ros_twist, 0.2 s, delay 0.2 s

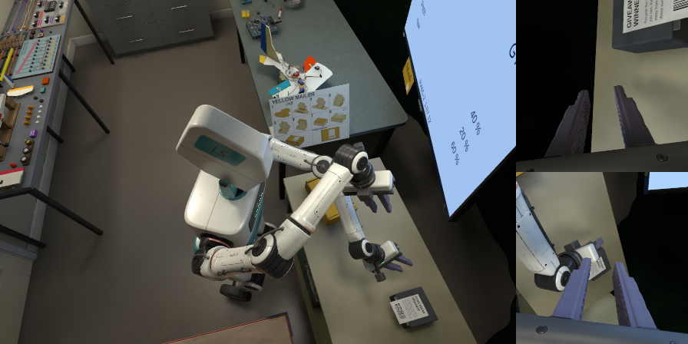R 531 18 483, 51 0 -86, 86 -3 51, 30. L 711 -31 145, 76 13 -64, -52 -48 -71, 33. Base. Camera 319 -401 1303, -19 48 -86, 96 26 -7

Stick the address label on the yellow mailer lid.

right_twist: {linear: {x: 0.000, y: 0.000, z: 0.000}, angular: {x: 0.00, y: 0.00, z: 0.00}}
right_gripper: {position: 0.030}
left_twist: {linear: {x: 0.000, y: 0.000, z: 0.000}, angular: {x: 0.00, y: 0.00, z: 0.00}}
left_gripper: {position: 0.033}
cmd_vel: {linear: {x: 0.000, y: 0.000}, angular: {z: -0.39}}
